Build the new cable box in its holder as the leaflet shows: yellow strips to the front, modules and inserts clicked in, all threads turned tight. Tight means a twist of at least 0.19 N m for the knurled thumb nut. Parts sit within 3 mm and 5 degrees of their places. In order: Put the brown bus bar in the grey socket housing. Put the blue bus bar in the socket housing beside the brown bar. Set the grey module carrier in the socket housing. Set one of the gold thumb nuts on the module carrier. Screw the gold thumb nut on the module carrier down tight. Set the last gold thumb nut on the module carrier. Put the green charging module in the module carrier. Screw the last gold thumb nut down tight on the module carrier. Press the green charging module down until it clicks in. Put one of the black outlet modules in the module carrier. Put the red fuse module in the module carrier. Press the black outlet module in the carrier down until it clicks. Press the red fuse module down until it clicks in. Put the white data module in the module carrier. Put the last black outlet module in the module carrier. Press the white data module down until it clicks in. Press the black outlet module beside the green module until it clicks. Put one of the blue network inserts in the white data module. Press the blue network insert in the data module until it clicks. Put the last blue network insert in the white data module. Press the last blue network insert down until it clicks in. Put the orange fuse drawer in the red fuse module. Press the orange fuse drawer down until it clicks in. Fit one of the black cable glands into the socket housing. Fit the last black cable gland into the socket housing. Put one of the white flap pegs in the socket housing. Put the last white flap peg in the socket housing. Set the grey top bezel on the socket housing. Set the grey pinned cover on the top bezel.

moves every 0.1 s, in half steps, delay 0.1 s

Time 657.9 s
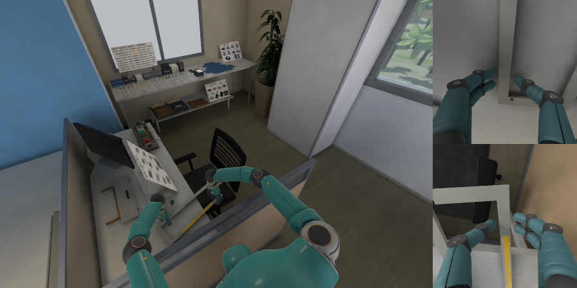C541 R491758412504600496572494431031t500475646i512523646m488523646e548668382 L419760378495600504573506432031t500525645i512477646m488477646e428670308

hold
L500502500
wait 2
Rt500506499i500496500m500495500 Lt500496500i500504500m500505500
hold
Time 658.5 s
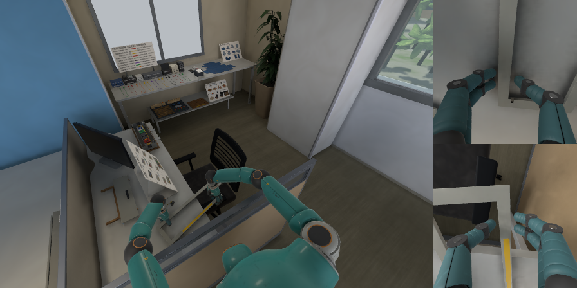C541 R492759412504600496572494431031t500475646i512523646m488523646e548669382 L419760378495600504573506432031t500525645i512477646m488477646e428671308

Rt500505500i500496500m500495500 Lt500496500i500504500
Rt500504500i500496500m500495500 Lt500496500i500504500m500505500
Rt500504500i500496500m500495500 Lt500496500i500504500m500505500
Rt500502500i500496500m500495500 Lt500496500i500505500m500501500
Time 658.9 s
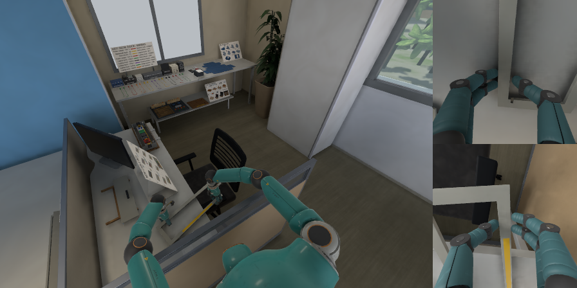C541 R492759412504600496572494431020t500481645i512519646m488518646e548669382 L419760378495600504573506432022t500520645i512481646m488481647e428671308

Rt500499500i500496500m500501500 Lt500496500i500505500m500499500
Rt500505498i500498499m500496498 Lt500497499i500503499m500504499
Rt500513495i500492497m500490496 Lt500489495i500509496m500511496
Rt500521491i500487494m500484494 Lt500482492i500515494m500516494
Rt500521490i500485494m500483493 Lt500481491i500516493m500516494
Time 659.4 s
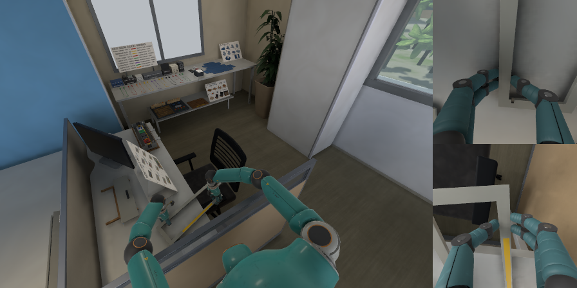C541 R492759412504600496572494431016t500483645i512516646m488516646e548669382 L419760378495600504573506432016t500517645i512484647m488484646e428671308

Lt500481491m500516494
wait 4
R500498500
hold
hold
R500492500 L500492500
R500482500 L500484500
R500466500 L500464500
R501452498499500502500 L502448501
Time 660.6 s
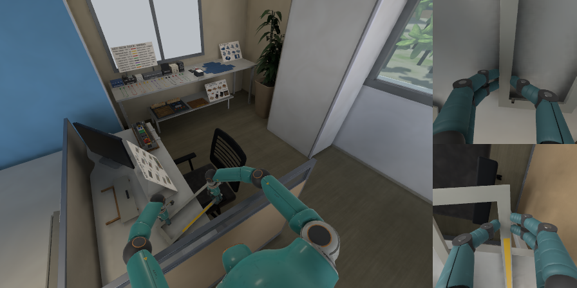C541 R491757412504600496572494431014t500484645i512516646m488516646e549667383 L419759378495600504573506432014t500516645i512485646m488485646e428670308

R500442500 L502436501
R500440500 L503436499499500502500
R500438500 L500436500
R500438500499500502500 L500436500
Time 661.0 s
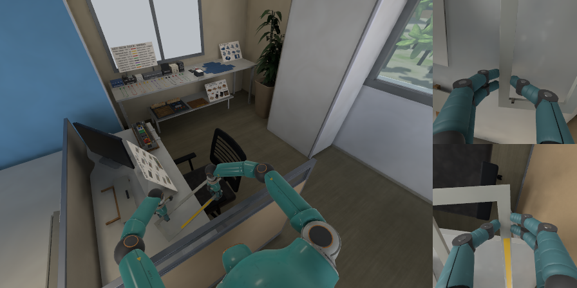C541 R492745412504600496572494431014t500484645i512516646m488516646e552659385 L419746378494600504573507432014t500516645i512485646m488485646e424661306

R500440500 L501436498
R500440500 L502438501
R500438500 L502438501
R500438500 L501438498
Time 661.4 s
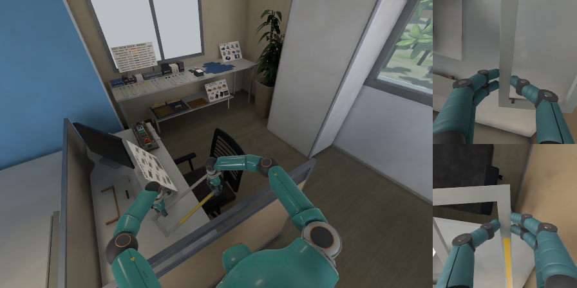C541 R492732412503600496572495431014t500484645i512516646m488516646e555651386 L419732378494600504573507432014t500516645i512485646m488485646e422652304

R500438500 L500436500
R500436500 L500436500
R500438500e502462497 L501438498
R500440500 L500440500e504462498
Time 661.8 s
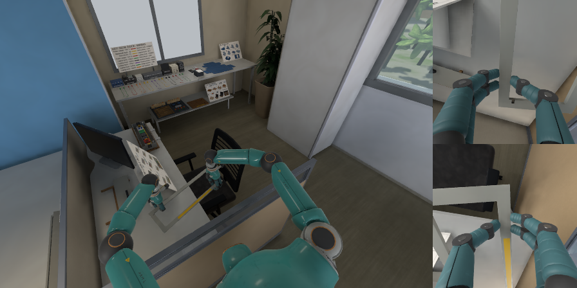C541 R492718412503600495572495431014t500485645i512516646m488516646e557644386 L419718378494600504573507432014t500516645i512485646m488485646e421645303

R500450500 L502450501e505470499
R500464500 L500464500
R500482500 L500482500
hold
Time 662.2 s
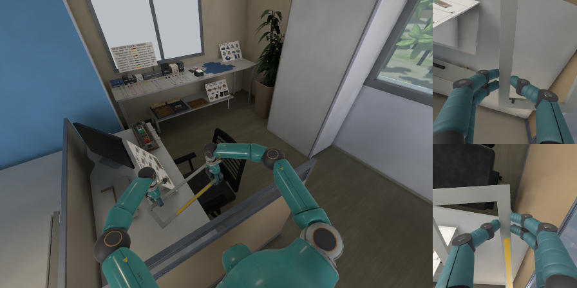C541 R492707412503600495572495431014t500485645i512516646m488516646e557638385 L419708378494600503573507432014t500516645i512485646m488485646e421639302

hold
hold
hold
B500499499
B500497499
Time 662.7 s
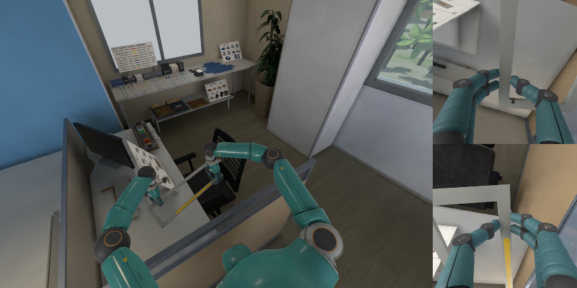C541 R492707412503600495572495431014t500485645i512516646m488516646e557637385 L419707378494600503573507432014t500516645i512485646m488485646e422639302

B500494499
B500492498
B500490497
B499487497
